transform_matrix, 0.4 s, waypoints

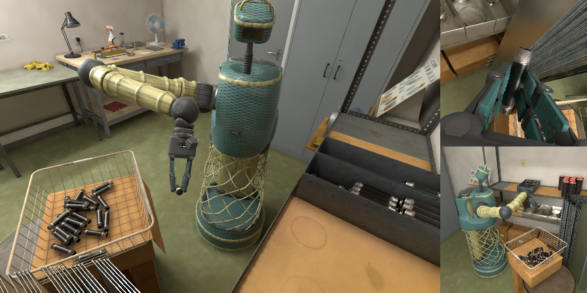R 721 -77 1100, 62 13 -77, 41 -90 17, 21. Base. Camera 1150 143 1587, -79 -18 -58, -26 96 6
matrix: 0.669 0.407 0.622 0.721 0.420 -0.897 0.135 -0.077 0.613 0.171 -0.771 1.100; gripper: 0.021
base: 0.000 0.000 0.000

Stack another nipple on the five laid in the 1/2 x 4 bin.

matrix: 0.549 0.582 0.599 0.713 0.568 -0.786 0.243 0.044 0.613 0.207 -0.762 1.192; gripper: 0.000
